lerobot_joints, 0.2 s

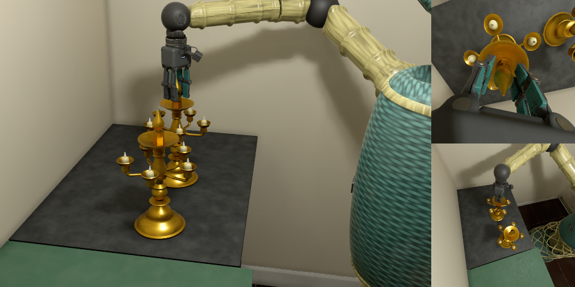R joints 120 39 68 92 113 87 -117, 790 -184 303, -1 0 -100, 25 97 0, 41. Torso joints 582. Camera 98 1031 772, 38 -83 -42, -90 -43 3
{"j1.pos": 119.5, "j2.pos": 38.7, "j3.pos": 67.9, "j4.pos": 92.2, "j5.pos": 113.0, "j6.pos": 87.1, "j7.pos": -116.9, "grip.pos": 37, "t1.pos": 582.0}

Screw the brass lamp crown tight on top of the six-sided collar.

{"j1.pos": 119.5, "j2.pos": 38.6, "j3.pos": 67.8, "j4.pos": 92.2, "j5.pos": 113.0, "j6.pos": 87.0, "j7.pos": -116.8, "grip.pos": 17, "t1.pos": 582.0}
